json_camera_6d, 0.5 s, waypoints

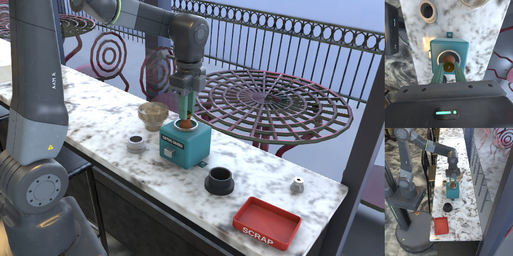R -16 -42 949, -5 87 49, 53 -39 75, 25. Camera 574, 4 -87 -49
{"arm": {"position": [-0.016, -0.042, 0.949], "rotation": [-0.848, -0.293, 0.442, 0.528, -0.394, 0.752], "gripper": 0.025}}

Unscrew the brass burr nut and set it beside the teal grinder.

{"arm": {"position": [-0.015, -0.043, 0.950], "rotation": [-0.987, -0.115, 0.113, 0.155, -0.477, 0.865], "gripper": 0.036}}
